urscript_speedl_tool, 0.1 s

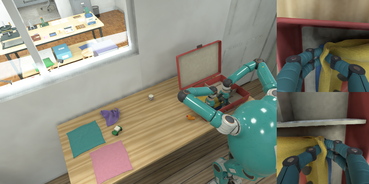R 634 1280 1198, 0 100 1, 47 1 -88, 3, tips 0 -10 145, 12 10 146, -12 10 146. L 494 1283 1119, 0 100 0, -47 0 88, 0, tips 0 11 144, 12 -6 146, -12 -6 146. Base. Camera 1334, -6 67 74, 100 9 0

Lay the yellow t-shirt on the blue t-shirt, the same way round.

speedl(in_tool([0.003, -0.004, -0.005, 0.00, 0.00, 0.00]), a=5) # right
rq_move(219) # right
set_thumb([0.000, -0.127, 0.039]) # right
set_index([0.000, 0.097, 0.025]) # right
set_middle([0.000, 0.102, 0.026]) # right
speedl(in_tool([0.000, 0.000, -0.004, 0.00, 0.00, 0.00]), a=5) # left
rq_move(220) # left
set_thumb([0.000, 0.110, 0.029]) # left
set_index([0.000, -0.114, 0.021]) # left
set_middle([0.000, -0.109, 0.021]) # left
set_base([0.000, 0.000, 0.00])
